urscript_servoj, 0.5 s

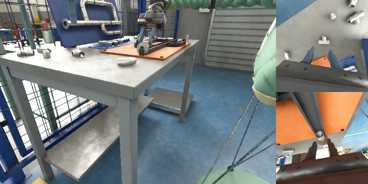R joints 93 45 -96 127 -76 48 156, 568 19 864, -12 63 -77, -98 -18 1, 34. L joints 123 41 -124 104 112 -74 113, 775 209 940, 0 0 -100, 87 -50 0, 46. Torso joints 504. Camera 182 568 943, 55 -72 -43, -79 -61 1
servoj([1.6240, 0.7874, -1.6823, 2.2245, -1.3221, 0.8357, 2.7166]) # right
rq_move(175) # right
servoj([2.1545, 0.7128, -2.1630, 1.8090, 1.9543, -1.3000, 1.9641]) # left
rq_move(148) # left
set_torso([0.504])

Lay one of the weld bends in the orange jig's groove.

servoj([1.7327, 0.8147, -1.5985, 2.1230, -1.0757, 1.1329, 2.4396]) # right
rq_move(143) # right
servoj([2.2424, 0.7990, -2.1851, 2.0797, 1.9261, -1.2731, 2.1351]) # left
